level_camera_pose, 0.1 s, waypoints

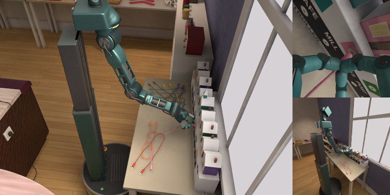R 317 1180 1034, 68 73 -6, 28 -34 -90, 2, tips 0 -10 138, 5 3 135, -11 6 136. Base. Camera 1309, 1 67 74, 100 -2 0
R579795508568573494528466410002t500500500i500500500m500500500 B500500500

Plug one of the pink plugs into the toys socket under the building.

R580795508568573494528466410000t500511492i490494492m511493491
